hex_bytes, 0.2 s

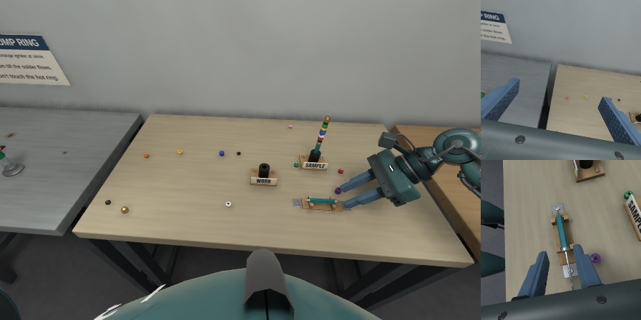R 257 416 295, -64 77 5, 9 1 100, 34. L -359 54 276, 2 55 84, 99 10 -9, 110. Base. Head 5 45. Camera 473, 0 71 70, 100 0 0

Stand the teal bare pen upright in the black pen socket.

82B8208928097FF7F4AFD800800800800800800000800800800800800
